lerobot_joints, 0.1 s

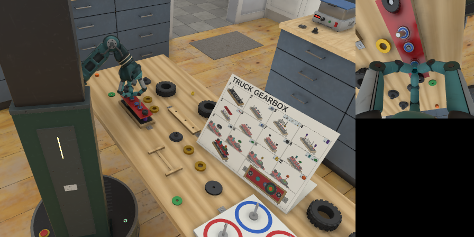R joints 71 -8 136 -27 -96 -146, 119 -271 72, 0 -1 -100, 44 90 -1, 13, tips 0 -14 135, 13 8 135, -13 8 135. Torso joints 676. Base. Camera -987 -190 836, 75 -20 -63, -21 -98 5
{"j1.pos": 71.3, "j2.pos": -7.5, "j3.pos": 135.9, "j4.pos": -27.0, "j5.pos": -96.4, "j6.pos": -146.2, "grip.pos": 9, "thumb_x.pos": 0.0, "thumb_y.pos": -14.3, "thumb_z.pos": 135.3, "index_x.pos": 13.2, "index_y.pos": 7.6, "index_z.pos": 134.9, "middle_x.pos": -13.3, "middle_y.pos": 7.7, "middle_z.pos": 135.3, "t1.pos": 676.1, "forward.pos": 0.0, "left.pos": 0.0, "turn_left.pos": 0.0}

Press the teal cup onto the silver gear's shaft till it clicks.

{"j1.pos": 71.3, "j2.pos": -7.2, "j3.pos": 136.2, "j4.pos": -27.0, "j5.pos": -97.0, "j6.pos": -146.6, "grip.pos": 0, "thumb_x.pos": 0.0, "thumb_y.pos": 1.8, "thumb_z.pos": 123.2, "index_x.pos": -8.8, "index_y.pos": -5.4, "index_z.pos": 115.1, "middle_x.pos": 8.9, "middle_y.pos": -5.4, "middle_z.pos": 114.3, "t1.pos": 676.3, "forward.pos": 0.1, "left.pos": 0.0, "turn_left.pos": 0.0}
